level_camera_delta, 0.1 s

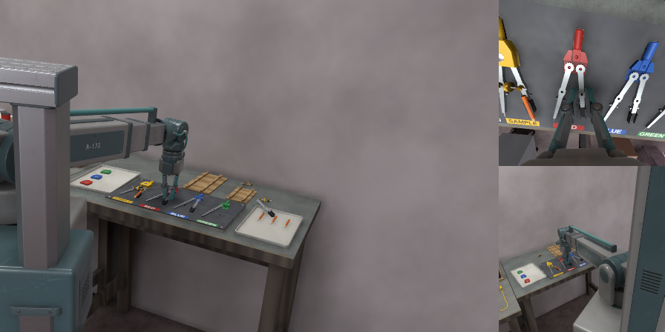R -198 577 1344, -1 100 0, 99 1 -14, 10. Base. Camera 607, 4 31 95, 99 -13 0

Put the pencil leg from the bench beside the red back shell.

R500501500500500500515 B500500500
